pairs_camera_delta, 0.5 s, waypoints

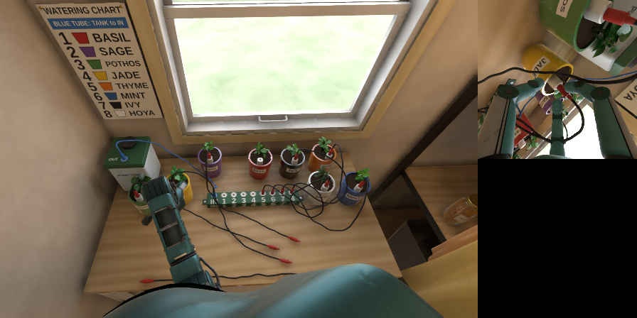R -235 114 831, -16 -16 97, -16 -97 -19, 36, tips 0 -34 156, 20 11 152, -20 11 152. Base. Head -40 52. Camera 874, 0 -62 -78

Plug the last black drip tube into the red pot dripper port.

position x=+5 y=+22 z=-92 rotation rx=+2.3 ry=-5.3 rz=+4.8 grip=-8 thumb thumb_x=+0 thumb_y=+12 thumb_z=-3 index index_x=+0 index_y=+0 index_z=+0 middle middle_x=+1 middle_y=+0 middle_z=+0 | base forward=+0 left=+0 turn_left=+0.0 | head pan=+0.1 tilt=+0.0
